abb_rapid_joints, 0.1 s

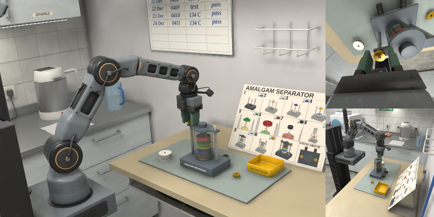R joints 15 29 79 0 71 169, 560 -132 197, 1 0 -100, -7 -100 0, 40. Torso joints 536. Base. Camera -456 -1121 690, 63 72 -29, 73 -68 -9
MoveAbsJ [14.8,29.2,79.0,-0.1,71.4,169.0], vmax, fine, tool0;
g_MoveTo 40.2;
Set_torso [536.2];
Set_base [0.0,0.0,0.0];

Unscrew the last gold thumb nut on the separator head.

MoveAbsJ [14.8,29.3,79.0,-0.1,71.3,169.0], vmax, fine, tool0;
g_MoveTo 17.4;
